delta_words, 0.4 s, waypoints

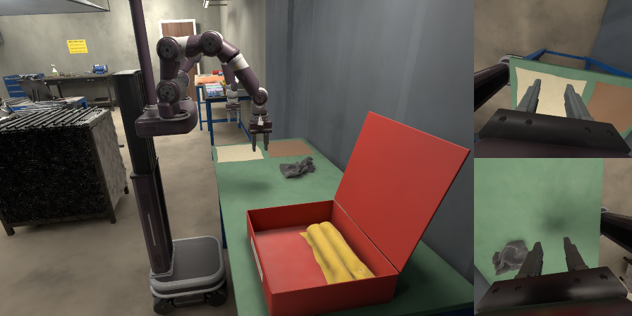R 82 430 1094, -1 100 0, -99 -1 -13, 42. L -43 473 1695, -1 100 -1, 99 1 14, 48. Base. Camera 631, -2 40 92, 100 4 0

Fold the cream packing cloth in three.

R down 1 near 2 tipaway 0 L up 1 near 2 tipaway 0 B499542501
